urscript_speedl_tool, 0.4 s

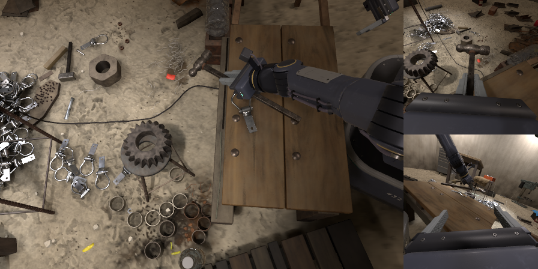R 406 695 640, -87 7 -48, -47 -39 79, 110. L 29 730 454, -63 65 43, 57 1 82, 15. Camera 1142, -6 93 36, 100 6 0

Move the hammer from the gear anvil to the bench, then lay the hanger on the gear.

speedl(in_tool([0.000, 0.000, 0.000, 0.00, 0.00, 0.00]), a=5) # right
rq_move(0) # right
speedl(in_tool([-0.063, 0.170, -0.089, -0.55, 0.01, 0.44]), a=5) # left
rq_move(255) # left
